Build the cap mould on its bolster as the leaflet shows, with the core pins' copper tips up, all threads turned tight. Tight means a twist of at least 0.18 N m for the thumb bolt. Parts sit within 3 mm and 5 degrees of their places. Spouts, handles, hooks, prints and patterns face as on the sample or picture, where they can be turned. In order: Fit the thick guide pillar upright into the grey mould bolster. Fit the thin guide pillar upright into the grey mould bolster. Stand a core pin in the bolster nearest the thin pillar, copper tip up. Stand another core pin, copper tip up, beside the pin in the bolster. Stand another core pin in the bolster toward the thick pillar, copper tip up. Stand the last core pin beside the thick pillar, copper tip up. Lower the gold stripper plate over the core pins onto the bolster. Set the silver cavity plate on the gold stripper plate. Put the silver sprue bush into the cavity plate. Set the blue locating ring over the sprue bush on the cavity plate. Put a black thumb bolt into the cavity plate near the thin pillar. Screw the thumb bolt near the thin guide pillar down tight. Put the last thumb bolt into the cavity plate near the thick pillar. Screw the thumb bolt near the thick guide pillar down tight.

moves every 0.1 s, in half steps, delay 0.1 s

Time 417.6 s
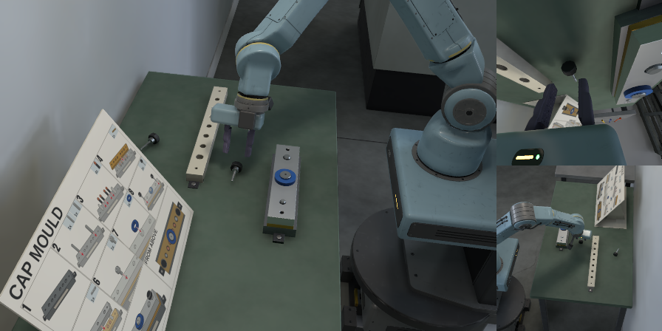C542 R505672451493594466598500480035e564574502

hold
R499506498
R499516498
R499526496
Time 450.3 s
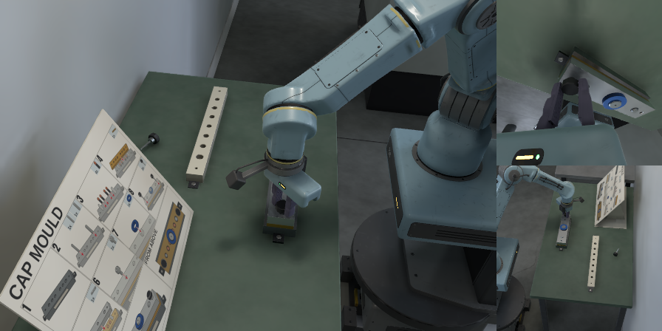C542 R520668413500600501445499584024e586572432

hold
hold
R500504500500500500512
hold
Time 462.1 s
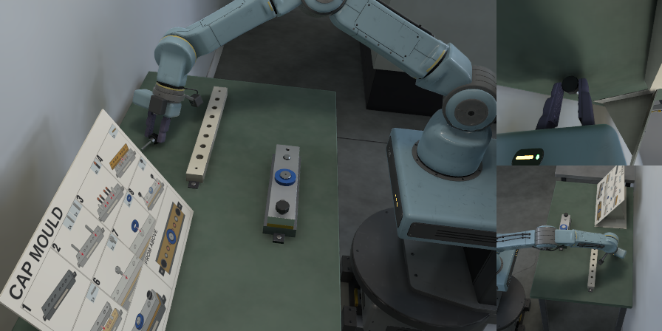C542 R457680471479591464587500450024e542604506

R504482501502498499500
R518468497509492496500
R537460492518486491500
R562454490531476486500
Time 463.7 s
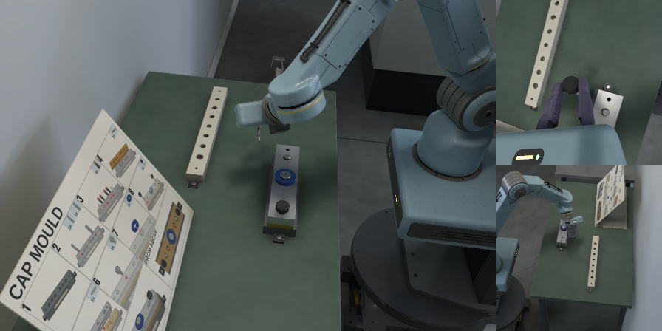C542 R516655462474569568594501535024e578564462

R560506484536472520500
R541512489524482512500
R521512494512492505500
R506508498504496501500
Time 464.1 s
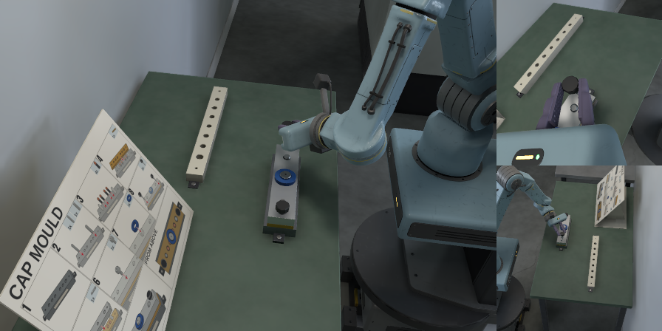C542 R529656459451544576584500554024e583564452

hold
hold
R500504500
R499506498
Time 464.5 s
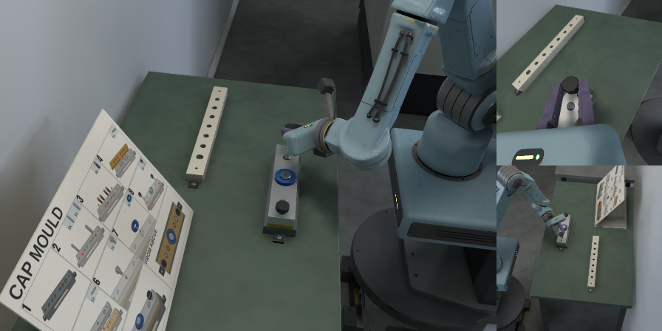C542 R530657458450542576583500555024e583564450

R499512498
R502516499
R500522500
R500526500
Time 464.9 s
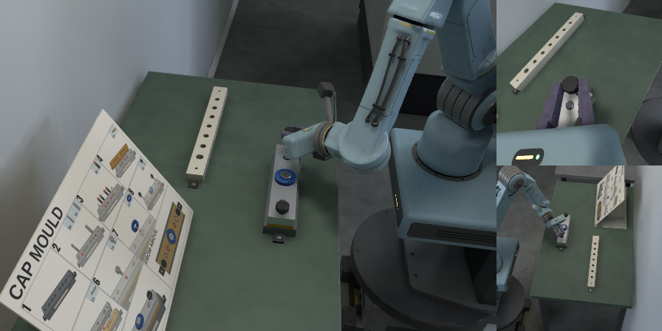C542 R530659458450542576583500555024e581566449

R500528500
R502526499
R500520500
R500512500
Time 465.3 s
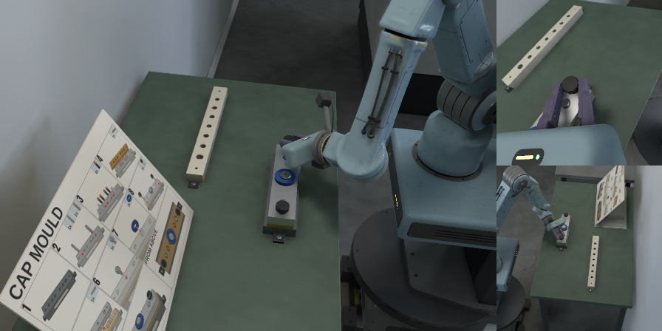C542 R530665458450542576583500555024e577569447

hold
hold
R500504500500500500514
hold
hold
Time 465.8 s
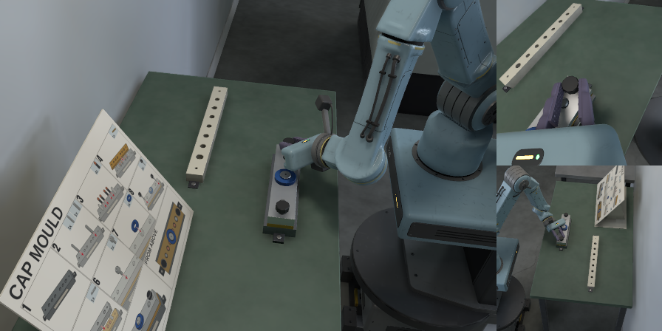C542 R530666458450542576583500555024e576570446

hold
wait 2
R499498498
R500496500
R502486501498500499500
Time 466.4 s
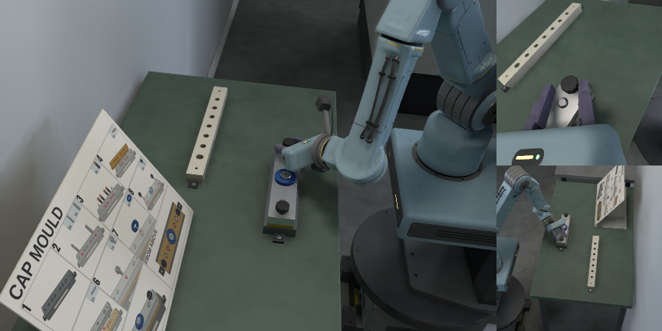C542 R530666458450542576584500555038e576570446

R502472501493498498500
R501466504482492488500
R497468505464486472500
R495478505456482464497
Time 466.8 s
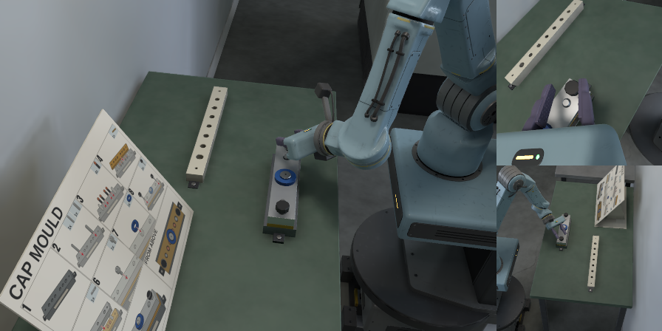C542 R531661459451553569581499558038e581565452

R496488501455480462497
R498498499456480460500
R498500501456480460500
R499504502461482463500
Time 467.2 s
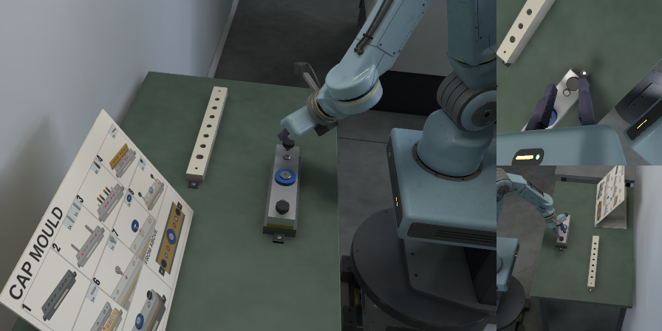C542 R530659459463584540572499570035e592555470

R501506502465484462500
R501508502467484461500
R501514502470484462500
R502524501472486464500
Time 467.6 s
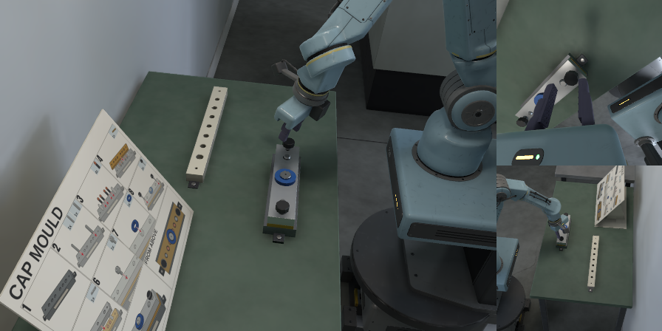C542 R530660460485598512562499579035e592555480

R502532499481490474500
R500532500491494488500
R502524499
R501516502
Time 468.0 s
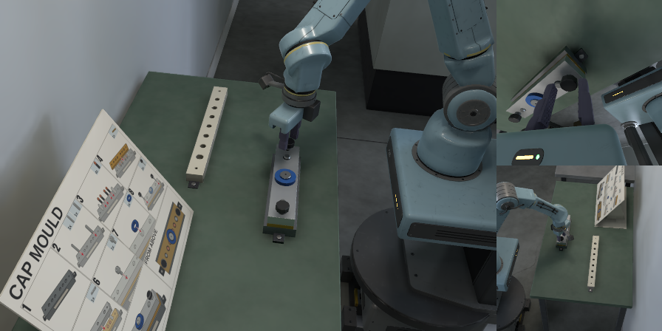C542 R530666459500600500556500583035e583559488

R500508500
R500504500
hold
hold
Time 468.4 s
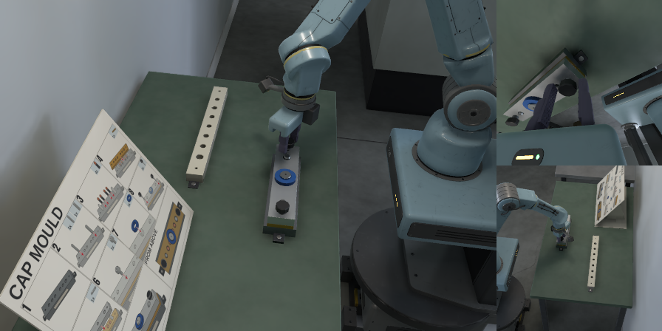C542 R530668460500600500556500583035e582560488

R500500500500502500500
R499498496499508498500
R496494493499514498465
R496496493500512500500
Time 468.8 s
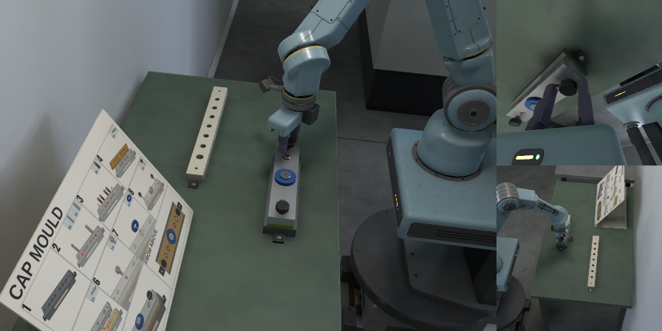C542 R530667459501600500560500580035e582560488

hold
hold
hold
hold
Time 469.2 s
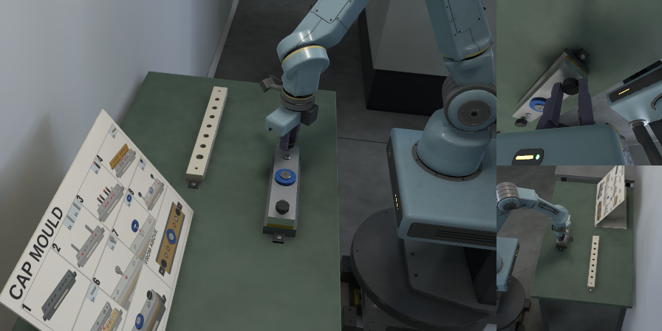C542 R530667459501600500563500578024e581560487

R499500498500504500500
R503500497500532500500
R505500495500564500500
R506500490500588500500
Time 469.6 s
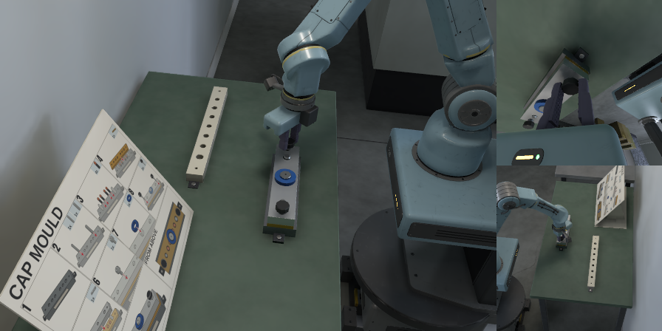C542 R530667458501600500575500566024e582560486

R503500489500602500500
R503500489500606500500
R501500487500606500500
R499500488500608500500
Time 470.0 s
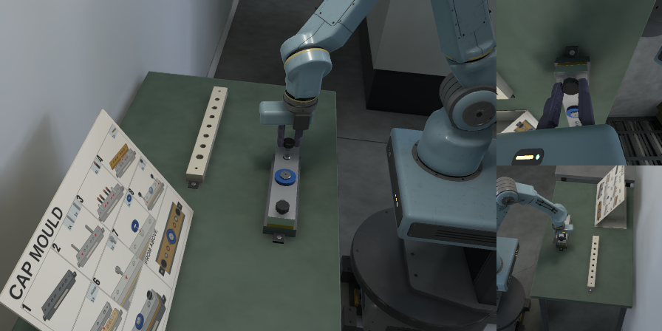C542 R531667456500600500600500497024e584558481

R495500489500612500500
R493500489500612500500
R491500490500612500500
R490500492500612500500
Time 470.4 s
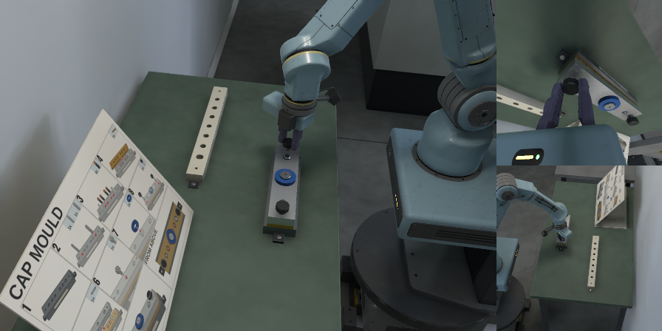C542 R530667454500600500565500424024e585558474

R488500495500614500500
R487500497500616500500
R488500501500618500500
R488500503500618500500
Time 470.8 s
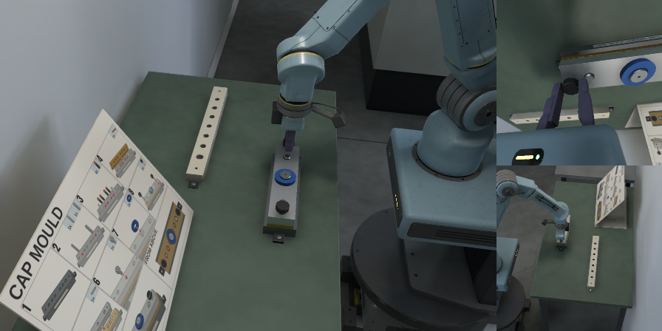C542 R527667453500600500484500401024e585559468

R489502505500618500500
R492502508500618500500
R492502510500620500500
R495502512500618500500
